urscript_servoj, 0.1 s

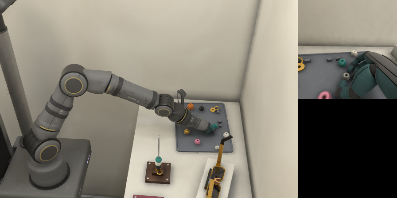R joints -42 28 -33 95 25 13 41, 626 160 824, 32 51 -80, 85 -53 0, 15, tips 14 20 91, 14 58 92, 5 37 62. Torso joints 342. Base. Camera 489 -868 1824, -6 76 -65, 100 7 0
servoj([-0.7264, 0.4823, -0.5770, 1.6534, 0.4396, 0.2196, 0.7211])
rq_move(208)
set_thumb([0.014, 0.020, 0.091])
set_index([0.014, 0.058, 0.092])
set_middle([0.005, 0.037, 0.062])
set_torso([0.342])
set_base([0.000, 0.000, 0.0000])

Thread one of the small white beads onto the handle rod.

rq_move(247)
set_thumb([0.014, 0.031, 0.091])
set_index([0.015, 0.053, 0.092])
set_middle([0.005, 0.037, 0.061])
set_base([0.000, 0.000, -0.0005])
